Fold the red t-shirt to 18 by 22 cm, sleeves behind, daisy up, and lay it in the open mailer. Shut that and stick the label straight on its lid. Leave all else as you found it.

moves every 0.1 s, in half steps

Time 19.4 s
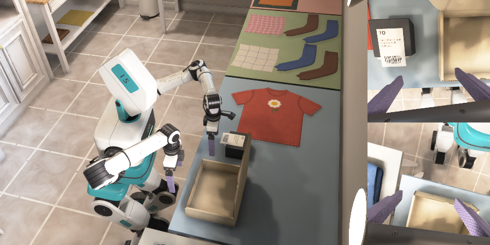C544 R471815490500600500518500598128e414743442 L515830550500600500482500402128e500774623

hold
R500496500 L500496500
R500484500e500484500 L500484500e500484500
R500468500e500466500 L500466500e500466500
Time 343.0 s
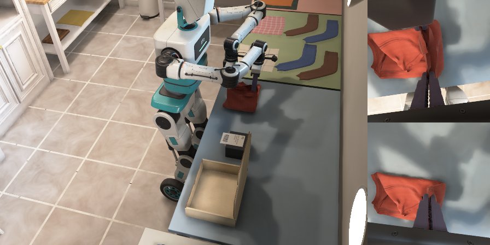C544 R575834653494600495474494404004e536766595 L546834661503600492474493404004e586754727

R494500474498508500500 L495500482500508500500 B500500521
R494500472498508500500 L495500480500508500500 B500500522
R492500470500508500500 L495500478498508500500 B500500523
R492500468500508500500 L495500478498508500500 B500500524
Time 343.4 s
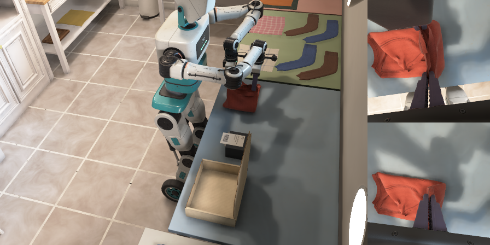C544 R575834653495600495474494404004e539766593 L545834661503600492474493404004e582754730

R492500468500508502500 L495500478500508500500 B500500524
R492500468500510502500 L497500478500510502500 B500500524
R492500466500510500500 L495498476498510500500 B500500524
R494500466498510500500 L494498474498510500500 B500500524
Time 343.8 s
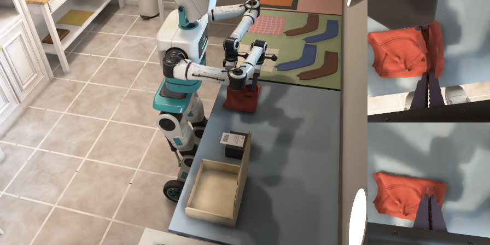C544 R575834654495600495475494403004e543766591 L545834662503600492474493404004e578755733

R492500466498510500500 L494500474500510500500 B500500524
R492500466498508500500 L497500476500508500500 B500500524
R492500466500508502500 L495500476500508500500 B500500524
R492500466500510502500 L495500476500510500500 B500500523
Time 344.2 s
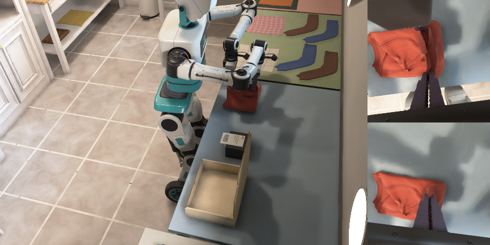C544 R575834654494600495475493403004e548766589 L546834661503600492475493403004e574755734

R492500466500510500500 L495500478498510500500 B500500523
R494500466498508500500 L495500478498508500500 B500500523
R494500468498508500500 L497500478500508500500 B500500522
R492500468500510500500 L497500476500510500500 B500500521
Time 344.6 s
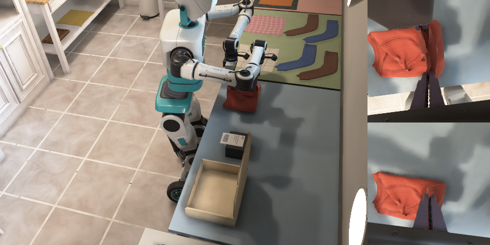C544 R575834654495600495475493403004e551766588 L546834662503600492475493404004e570755736

R492500468500510500500 L495500476500510500500 B500500520
R492500470500508502500 L495500478498508500500 B500500519
R494500472498506502500 L497500480498506500500 B500500518
R494500472498506500500 L497500480500508500500 B500500517
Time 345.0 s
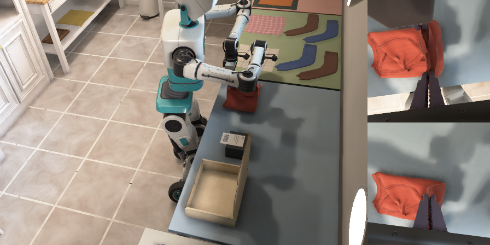C544 R575834653494600495475493404004e554766586 L545834661502600492474493404004e567756737

R494500474500508500500 L497500482500508500500 B500500516
R495500476500508500500 L497500482500506500500 B500500514
R495500478498506500500 L497500484498506500500 B500500513
R495500478498506500500 L497500486498506500500 B500500512
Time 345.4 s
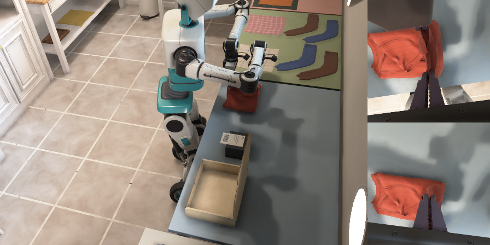C544 R575834652494600495473493404004e556766585 L546834661502600492473493404004e564756738

R497500480 L497500488500506500500 B500500510
R497500484500504500500 L497500488 B500500508
R497500486500504500500 L497498488500504500500 B500500507
R497500488500504500500 L497498490 B500500506
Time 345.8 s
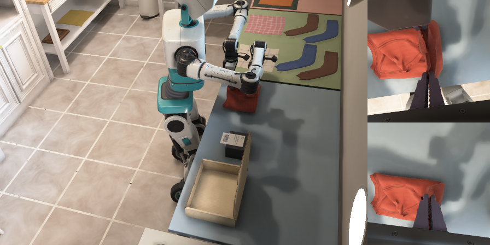C544 R575834651494600495473494404004e557766583 L545834660502600492472493404004e563756737

R497500490 L498500494500502500500 B500500504
R498500492500502502500 L498502496500502500500
R498500492 L500500496
R500500494498502500500 L500500496498502500500
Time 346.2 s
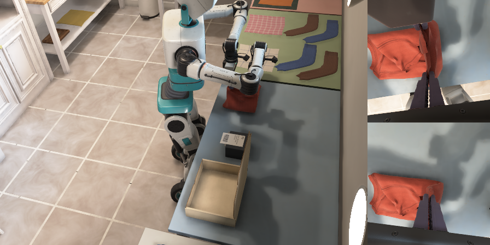C544 R575834650494600495472494404004e557766582 L545834659502600492472493404004e562756736

hold
R500500500
R500500500500500500500
hold
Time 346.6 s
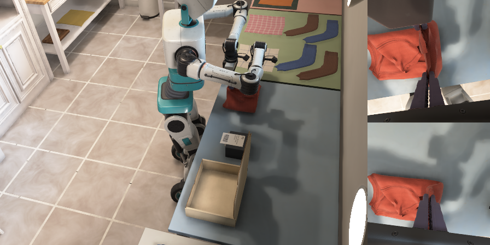C544 R574834650494600495471493405004e557766582 L545834659502600492471493405004e562756737

hold
R502502504 L502500504
R503502510498500500500 L503502510498500500500
R503502514496500500500 L503504514496500500500
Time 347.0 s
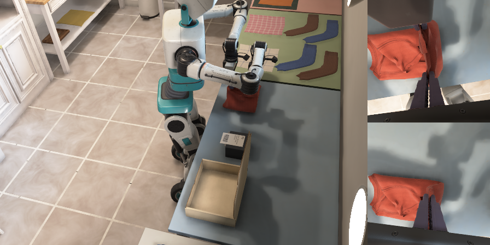C544 R575834651494600494471492405004e557766583 L545834660502600491471492405004e562756738

R505504514496500500500 L505504514496500502500
R505504516496500502500 L505504514
R505506518 L505504516496500502500
R507506520496500500500 L505506520
